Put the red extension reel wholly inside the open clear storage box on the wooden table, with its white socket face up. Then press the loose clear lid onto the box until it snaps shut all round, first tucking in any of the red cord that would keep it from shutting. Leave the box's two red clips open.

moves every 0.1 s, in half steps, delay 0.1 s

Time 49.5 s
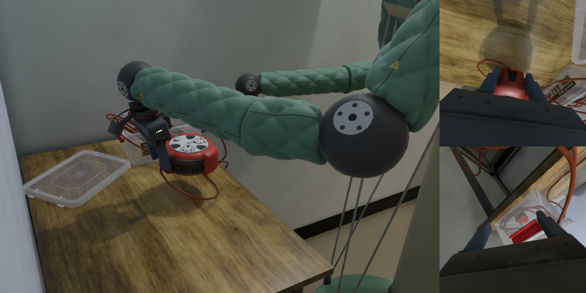C526 R493632552427560467502453412096e658586583 L470620463517598514439499580054e558557375

R548472526439558482500e557514365 L486512460500436500500
R556486521436556483500e555506364 L489510463500434500500
R561498520432556484500 L494512468500432500500
R562512516429556485500 L498512474500432500500
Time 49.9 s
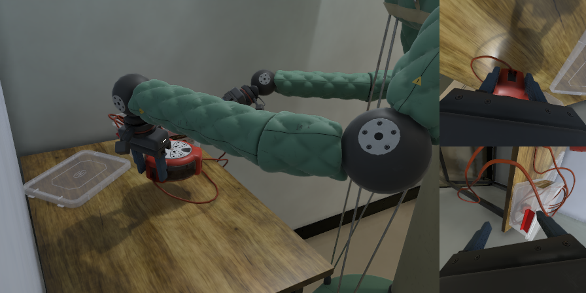C526 R504629558422555471463421451096e672587556 L467623455508598520409499541054e566561372

R561522512429556485497e545486420 L502514482500432500500
R559534505429554485500e548480469 L508516488500432500500
R552540500432550488490e544480495 L515516499500436500500
R544548489432546490500e534486499 L523520506502438501500
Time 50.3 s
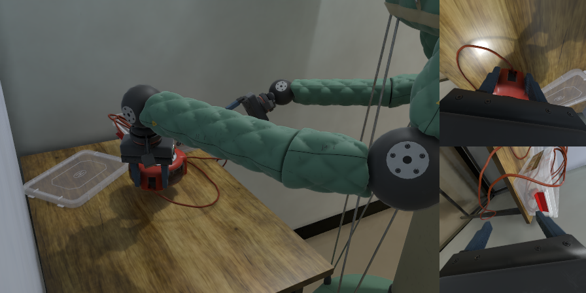C526 R516635559417549476447417514086e683582545 L468627452498598521400499491054e576568374

R533554477432544490492e522492497 L528522509502440501500
R519552466438540490500e508496501 L530520512500446500500
R509550461444536492493e497500497 L529518516500450500500
R504552457449530494500e490504492 L528518518502454501500e548536541
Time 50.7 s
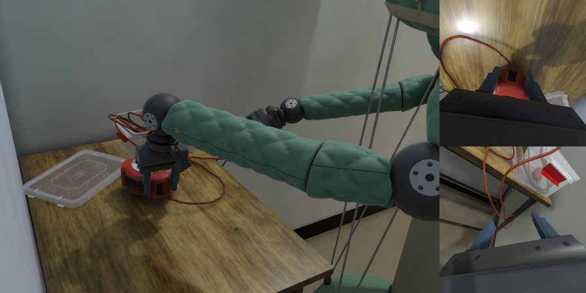C526 R521647552413545480454439565071e687581545 L474632454489598517413499451054e587575378

R500548460457524496495e486508504 L522516516502462501500e554544560
R502540467473516498500e487506515 L515516511500478500500e544536559
R502530475 L508516507e524522542
R501520484 L501512503499500502500e513514530
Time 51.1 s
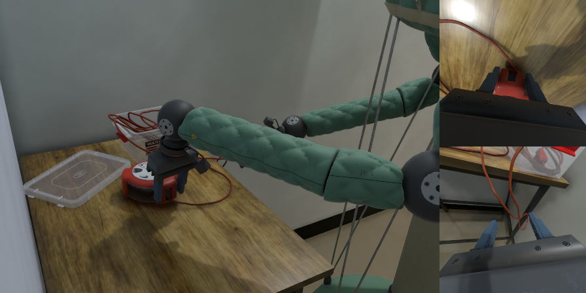C526 R521656545411542482462455581066e685582548 L477636456487598515423500436054e595582389

R502512488 L501512503e513512525
hold
L503500499
hold
